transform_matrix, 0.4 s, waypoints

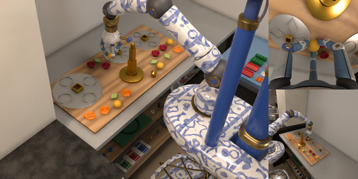R 612 60 75, -1 1 -100, 6 100 1, 29, tips 0 -21 146, 20 11 146, -20 11 146. Base. Camera -419 944 1188, 50 -51 -71, -69 -72 4
matrix: -0.998 0.061 -0.008 0.612 0.060 0.998 0.006 0.060 0.008 0.005 -1.000 0.075; gripper: 0.029; thumb: 0.000 -0.021 0.146; index: 0.020 0.011 0.146; middle: -0.020 0.011 0.146
base: 0.000 0.000 0.000

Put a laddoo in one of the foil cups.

matrix: -0.996 0.086 -0.004 0.608 0.086 0.996 0.008 0.100 0.005 0.008 -1.000 0.068; gripper: 0.014; thumb: 0.000 -0.015 0.144; index: 0.012 0.007 0.143; middle: -0.012 0.007 0.143
